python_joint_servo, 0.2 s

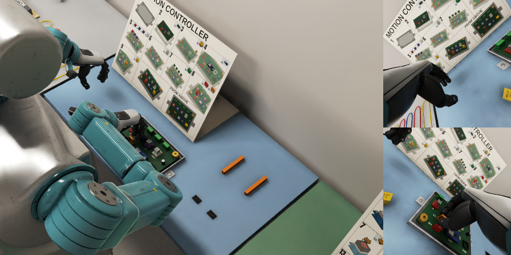R joints 43 -8 -87 89 -5 -98 87, 364 119 844, 9 -1 -100, 100 -2 9, 12, tips 15 33 124, 21 60 125, 4 60 125. L joints 42 78 -69 127 29 -55 68, 390 336 881, -6 2 -100, -100 -3 6, 36, tips 15 -21 124, 21 -72 125, 5 -73 125. Torso joints 350. Base. Camera -57 -611 1917, 42 47 -78, 76 -66 1
right.servo_j([0.752, -0.136, -1.527, 1.558, -0.089, -1.711, 1.523])
right.gripper.move(0.012)
right.move_thumb(0.015, 0.033, 0.124)
right.move_index(0.021, 0.060, 0.125)
right.move_middle(0.004, 0.060, 0.125)
left.servo_j([0.738, 1.363, -1.212, 2.209, 0.502, -0.964, 1.182])
left.gripper.move(0.036)
left.move_thumb(0.015, -0.021, 0.124)
left.move_index(0.021, -0.072, 0.125)
left.move_middle(0.005, -0.073, 0.125)
torso.move(0.350)
base.move(0.000, 0.000, 0.000)

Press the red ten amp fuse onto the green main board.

right.servo_j([0.752, -0.135, -1.526, 1.557, -0.088, -1.710, 1.523])
right.gripper.move(0.004)
right.move_thumb(0.015, 0.037, 0.124)
right.move_index(0.021, 0.057, 0.125)
right.move_middle(0.004, 0.055, 0.125)
left.move_middle(0.004, -0.073, 0.125)
